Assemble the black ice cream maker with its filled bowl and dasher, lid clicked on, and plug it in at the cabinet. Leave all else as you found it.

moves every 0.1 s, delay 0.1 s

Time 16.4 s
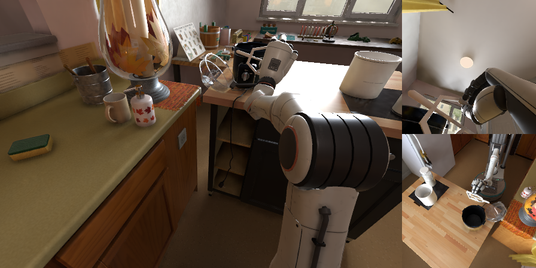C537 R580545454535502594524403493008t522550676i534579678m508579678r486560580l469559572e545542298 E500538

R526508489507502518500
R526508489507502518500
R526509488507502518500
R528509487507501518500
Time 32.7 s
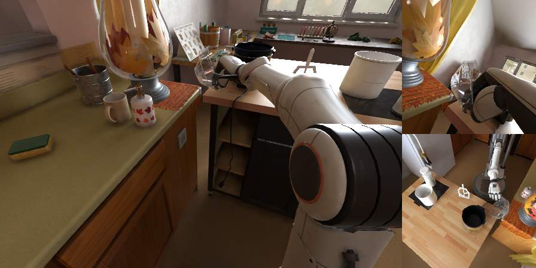C537 R520579446467579552498445583000t520554676i532573678m508573677r486560579l469560572e543536284 E500538

R491501493500497519500
R492500494500497519500
R493500495500497519500
R494499495501498520500
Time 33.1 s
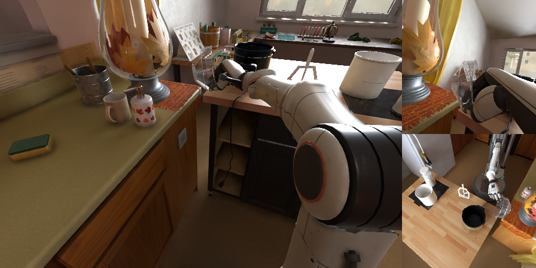C537 R515579444447569550508446584000t520554676i532573678m508573677r486560579l469560572e543537284 E500538

R496498496501498520500
R498499497502498519500
R498500498502498519500
R497501498501498519500
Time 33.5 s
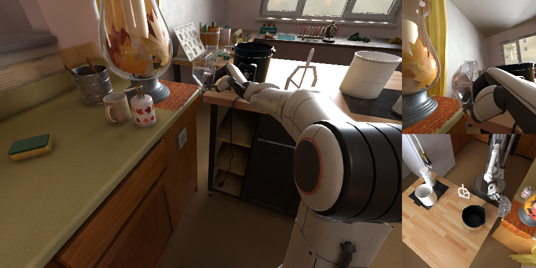C537 R512578443428550549521449583000t520554676i533574678m508573677r486560579l469560572e544537287 E500538

R494503498501497519500
R492504498501497519500m500482490
R492505498500497519500
R492504498500497519500
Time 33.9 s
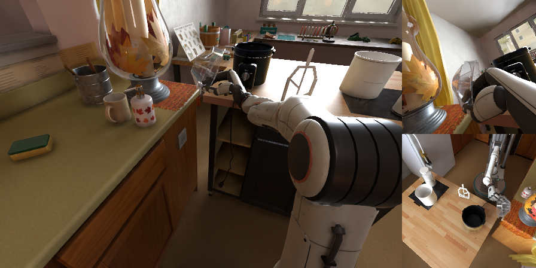C537 R508579442415524546533456584000t521553676i532574678m503572677r486560579l469560572e545540293 E500538

R492504498501497519500t502538483i496480491
R493505498501497519500
R494505498501497519500
R495505499501497519500
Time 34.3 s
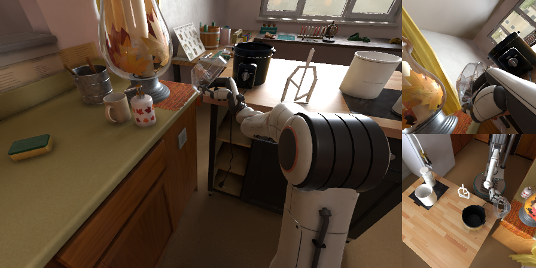C537 R505580441409499542540466585000t522553676i532576678m503570676r486560579l469560572e544543301 E500538

R495506499501497519500
R495507499501498519500t500538483i496479491
R495507498501498519500
R494507498501497519500
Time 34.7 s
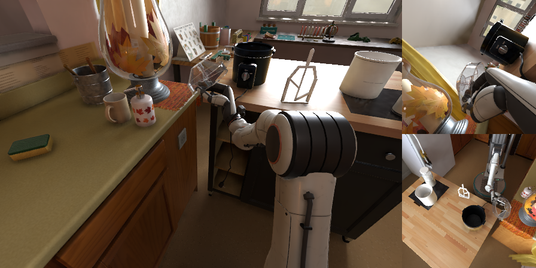C537 R503581441412473539545478586000t522553676i531576678m503570676r486561579l469560572e542547309 E500538

R492507499501497519500
R491506500501497519500t499538483i498478490m504484491
R491506499501497519500
R492505499500498517500m502486492
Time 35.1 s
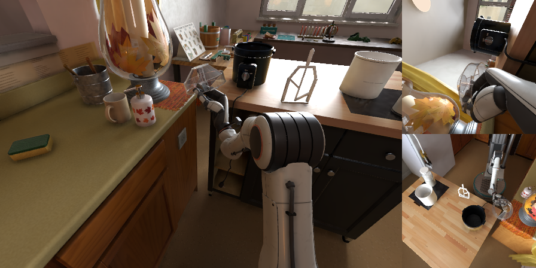C537 R500583441420452536546489588000t522553676i531576678m505570676r486561579l469560572e538552315 E500538

R493504499500498514500t498538483m498490495
R494502499501498511500
R496501499501499507500t499539482i496481491m500486492
Rm498487493
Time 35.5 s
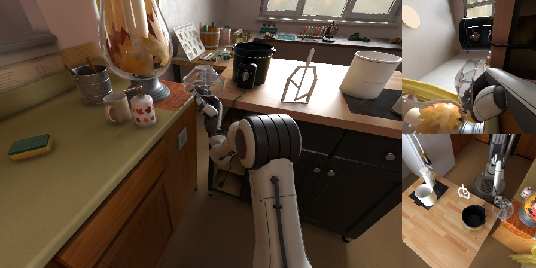C537 R498585440432435533545499589000t521553676i533573678m509572677r486561579l469560572e533556320 E500538

hold
R501498499m500485492
hold
R501500499
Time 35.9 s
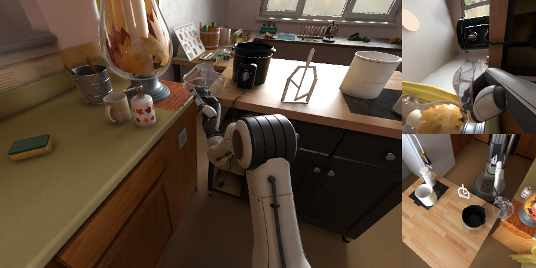C537 R497585440433433533545500589000t521553676i535572677m509573677r486561579l469560572e533557320 E500538

R501503500i494483492m498487493
R501507502
R501509503
R501509502
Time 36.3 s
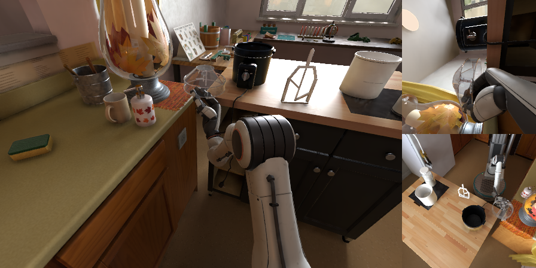C537 R497587441433433533545500589000t520553676i533573677m510572677r486561579l469560572e532559322 E500538

R501508502500500499500
R501509502
R502510502
R502509502500500500500t501539482
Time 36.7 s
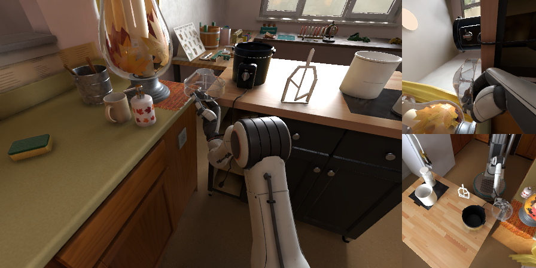C537 R497591442433434533545500589000t520553676i533573677m510572677r486561579l469560572e532561324 E500538

R501504501
R500500500500500499500
hold
hold
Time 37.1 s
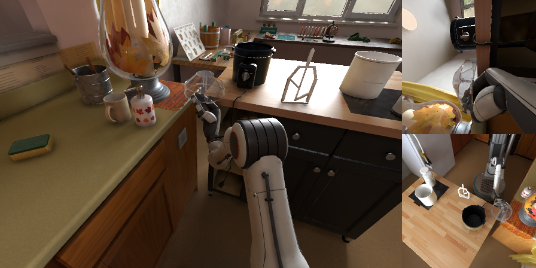C537 R498594443432434534545500589000t521553676i533573677m510573677r486561579l469560572e532562326 E500538

R501499499500500500500
hold
hold
Rt500530488i497487495m498490495
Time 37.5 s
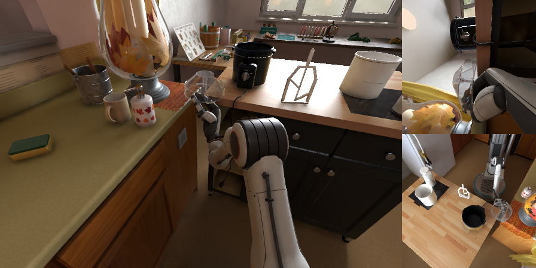C537 R498594443432435534545500589000t521553676i533573677m510573677r486561579l469560572e532562326 E500538

Rt500510497i499496499m499496499
Rt500499500i500501500m500501500
Rt500499500
Rt500499499i500502499m501502499
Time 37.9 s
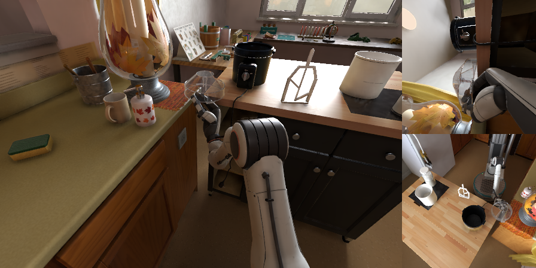C537 R498594443432435534545500589002t521551677i533574678m510574677r486561579l469560572e532562326 E500538

Rt500499500i500502500m500502500
R501500499t500496500i500507500m500508500r500499502l500499502
Rt500493500i500512500m500512500r500496504l500500504
Rt500496500i500510500m499510500r500498508l500498505
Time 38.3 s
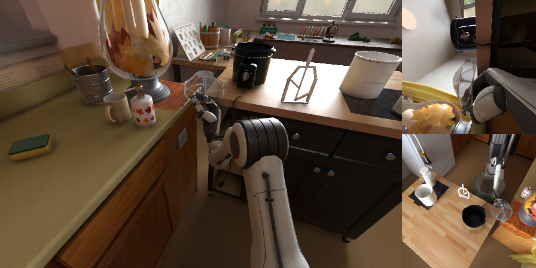C537 R498594443432435534545500589010t521548676i533579677m510579677r486560581l468559574e533562326 E500538

Rm499506501r500499506l501497508
R501500499r500500504
R504509497499500497500r500500503l501499503
R508520495497500494500r500500503l501500502
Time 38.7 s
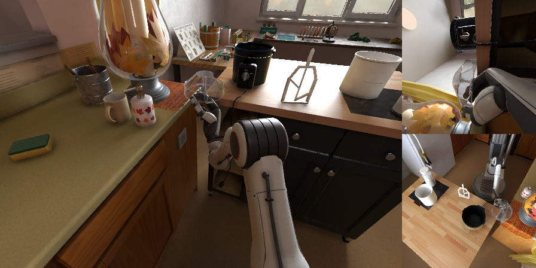C537 R498595443432435534545500589021t521545676i533587677m509587678r486557588l469556582e533562326 E500538

R512526493497500492500t500501500r500500503l501500502
R512525491497500491500r500500503
R513520486496500488500r500500503l500499502
R513513479494499485500
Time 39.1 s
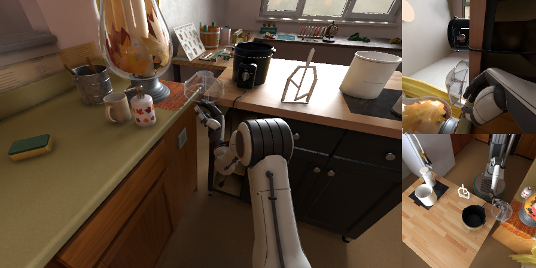C537 R502607440424446537545499589020t521546676i533587677m509587678r486557592l470556584e538562326 E500538

R514505475494499484500
R513501474494499483500
R508496474495497483500l501500500
R502491474496493483500
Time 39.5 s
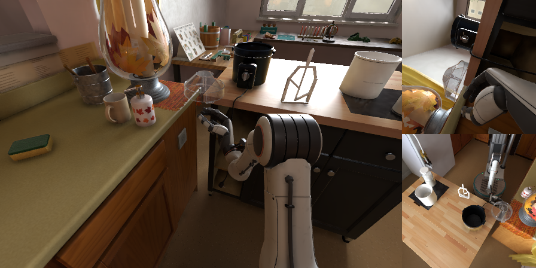C537 R506610431415466541544497590020t521546676i533587677m509587678r486557593l469555585e543553317 E500538

R495489477497490484500
R491488479498488485500
R488488480499487486500
R488488481499486487500
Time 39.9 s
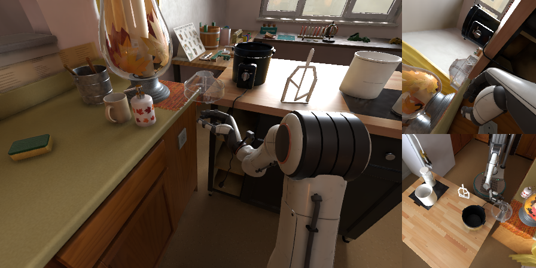C537 R504608420404492529529493595020t521546676i533587677m509587678r486557593l470555585e547543300 E500538

R489489483499485487500
R491491484499486487500
R494493485499487487500
R496495485498487486500
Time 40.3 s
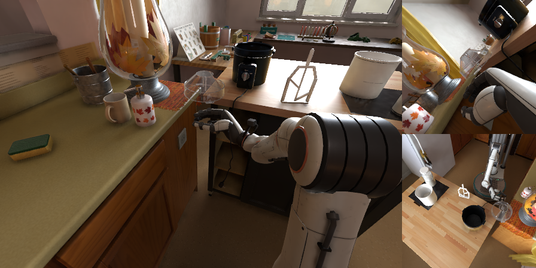C537 R499605412401509511511491599020t521546676i533587677m509587678r486557593l470555585e547540295 E500538

R501497486498489485500
R506498487498490484500
R510500488498492483500
R514502489498493482500
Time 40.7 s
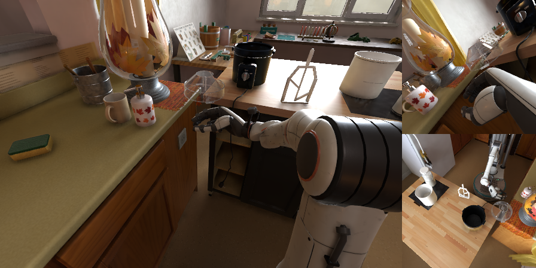C537 R500606406405531495493494600020t521546676i533587677m509587678r486557593l470555585e547538290 E500538

R518502491498495481500
R522501493498496481500
R525500493498497482500
R528500495499499482500
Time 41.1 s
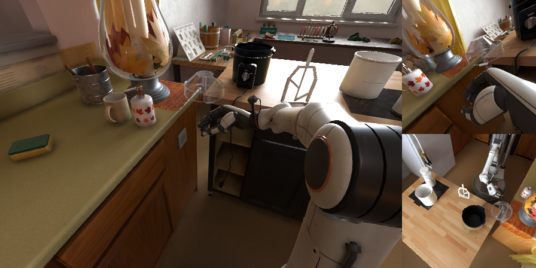C537 R508608401417555487485501599020t521546676i533587677m509587678r486557593l470555585e547537285 E500538

R532498496499500481500
R535497497499501481500
R536495498500502481500
R538492499500502481500
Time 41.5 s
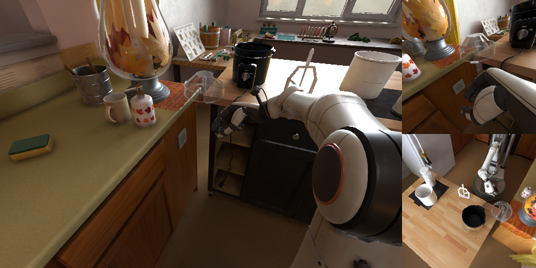C537 R522609399435574486487508599020t521546676i533587677m509587678r486557593l470555585e547536280 E500538

R540489499500503481500
R542488499501504481500
R542485499502505482500
R543482499502506482500
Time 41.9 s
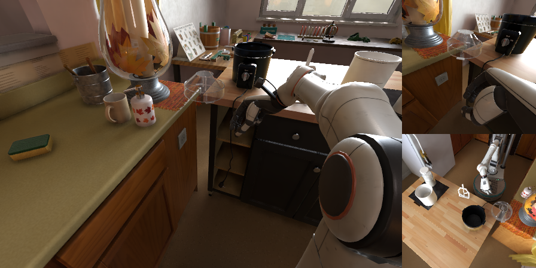C537 R544606399460591490496510599020t521546676i533587677m509587678r486557593l470555585e545535274 E500538

R544479499502506482500
R544477499502506483500
R539477498503506484500
R535478498503506486500
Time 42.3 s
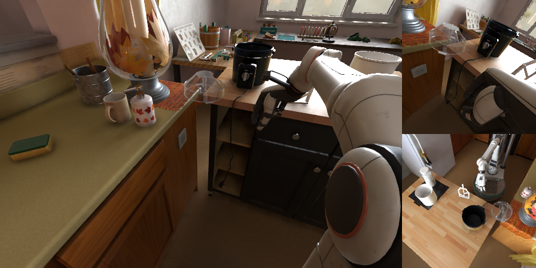C537 R564597399483598496508506599020t521546676i533587677m509587678r486557593l470555585e544534270 E500538

R526481498502505489500
R519487498501503492500
R513490498501502494500
R510492499501501496500
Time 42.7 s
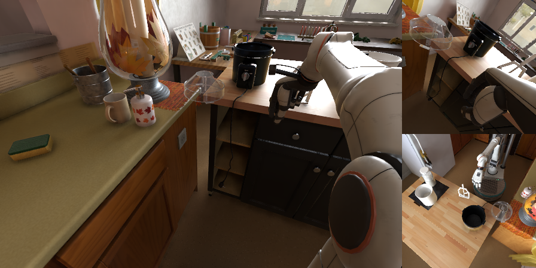C537 R575591399496600499515501599020t521546676i533587677m509587678r486557593l470555585e544534268 E500538

R505495499
R501499499500500499500
hold
hold
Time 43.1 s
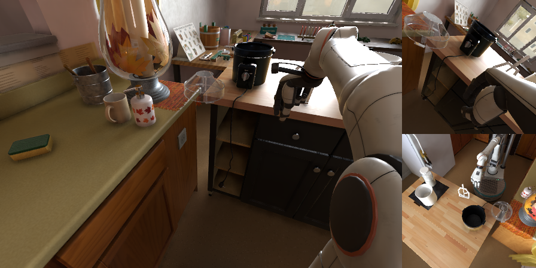C537 R578589399500600500516500599020t521546676i533587677m509587678r486557593l470555585e544534268 E500538

hold
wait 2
R499500500
hold
hold
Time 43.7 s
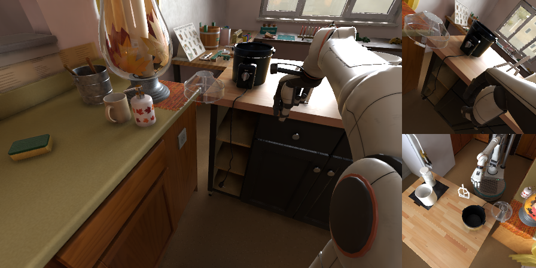C537 R578589399500600500516500599020t521546676i533587677m509587678r486557593l470555585e544534268 E500538

hold
R500498499
R500496499e500497500
R500492499e500493500
R500489499e500489500
R500486499e500485500
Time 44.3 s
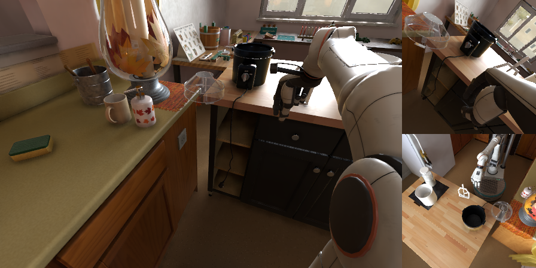C537 R578588399500600500516500599020t521546676i533587677m509587678r486557593l470555585e544533268 E500538

R500482499e500482500
R500478499e500480500
R501476499e500480500
R501474500e500480501
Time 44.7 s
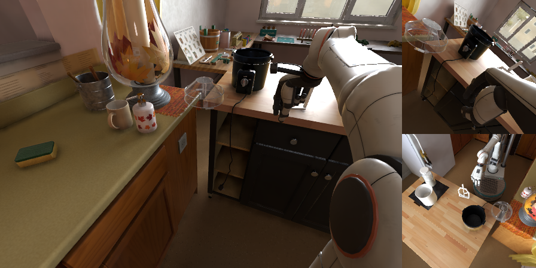C537 R578588399500600500516500599020t521546676i533587677m509587678r486557593l470555585e544534268 E500538

R500476500e500480501
R500479499e500480500
R500480499e500480500
R500479499e500480500
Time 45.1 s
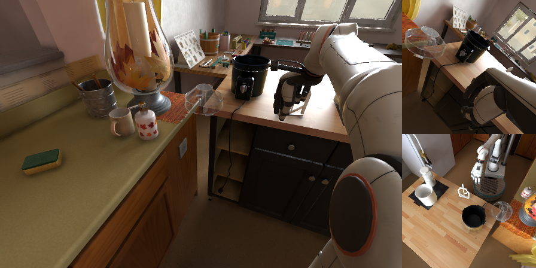C537 R578587399500600500516500599020t521546676i533587677m509587678r486557593l470555585e544533268 E500538

R500480500e500480500
R500479500e500480500
R500480499e500480500
R500479499e500480500
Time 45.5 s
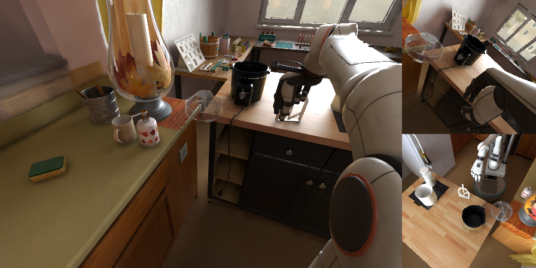C537 R578587399500600500516500599020t521546676i533587677m509587678r486557593l470555585e544534268 E500538

R500479499e500480500
R500480499e500480500
R500481499e500480500
R500480499e500480500
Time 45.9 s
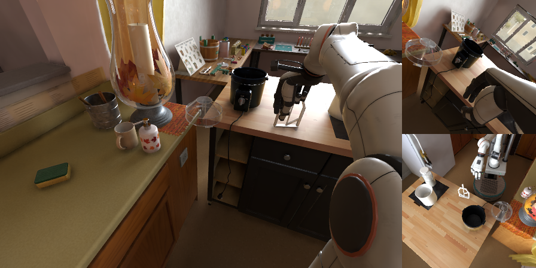C537 R578587399500600500516500599020t521546676i533587677m509587678r486557593l470555585e544533268 E500538

R500480499e500480500
R500478500e500479500
R500479500e500479500
R500478499e500479500
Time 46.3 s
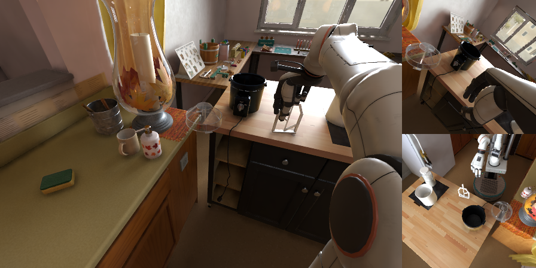C537 R578587399500600500516500599020t521546676i533587677m509587678r486557593l470555585e544533268 E500538

R500479499e500479500
R501477499e500479500
R501479499e500479500
R500479499e500480500
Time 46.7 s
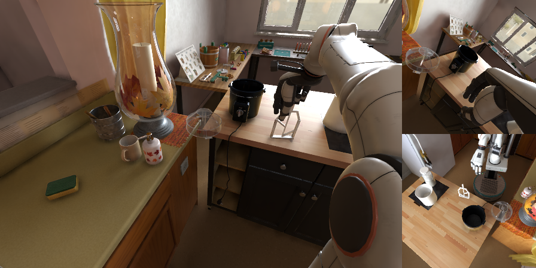C537 R578587399500600500516500599020t521546676i533587677m509587678r486557593l470555585e544534268 E500538

R500480499e500480500
R500479499e500479500
R500479499e500479500
R500478499e500479500
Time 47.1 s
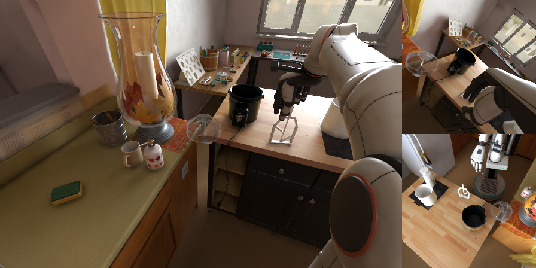C537 R578587399500600500516500599020t521546676i533587677m509587678r486557593l470555585e544533268 E500538

R500478499e500479500
R500479499e500479500
R500480499e500480500
R500479500e500480500
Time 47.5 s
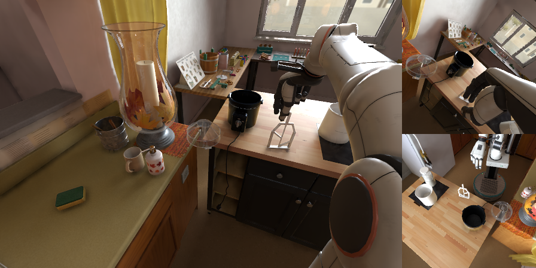C537 R578587399500600500516500599020t521546676i533587677m509587678r486557593l470555585e544534268 E500538

R500478499e500480500
R500479499e500480500
R500481499e500480500
R500484499e500479500
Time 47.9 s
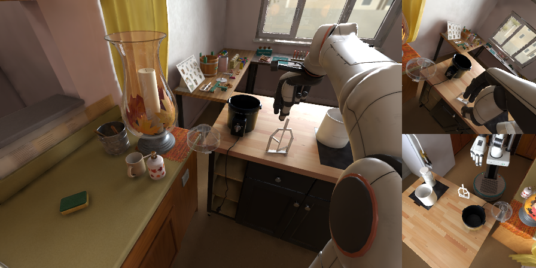C537 R578587399500600500516500599020t521546676i533587677m509587678r486557593l470555585e544534268 E500538

R500488499e500482499
R500490499e500488500
R500495499e500495500
hold
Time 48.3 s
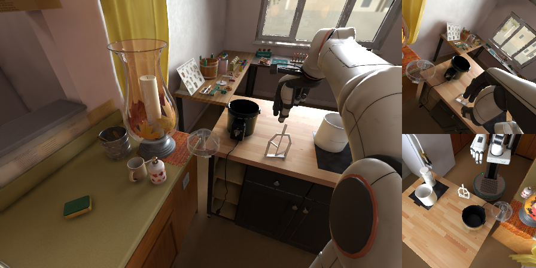C537 R578589399500600500516500599020t521546676i533587677m509587678r486557593l470555585e544534268 E500538

hold
hold
R500498499 B504498496
B513493488
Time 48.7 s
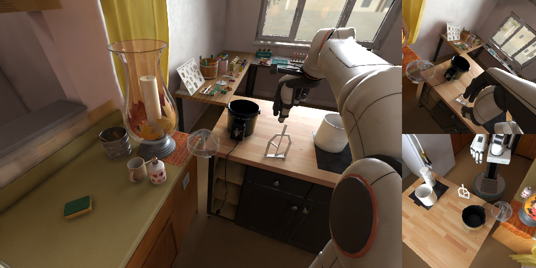C537 R578589399500600500516500599020t521546676i533587677m509587678r486557593l470555585e544534268 E500538

B524487479
B535481470
B543476463
B549472457
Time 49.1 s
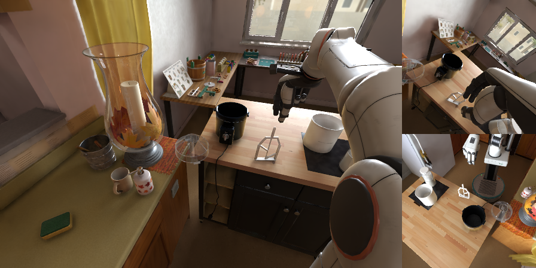C537 R578589399500600500516500599020t521546676i533587677m509587678r486557593l470555585e544534268 E500538

B553469453
B555468450
B556468449
B553470452
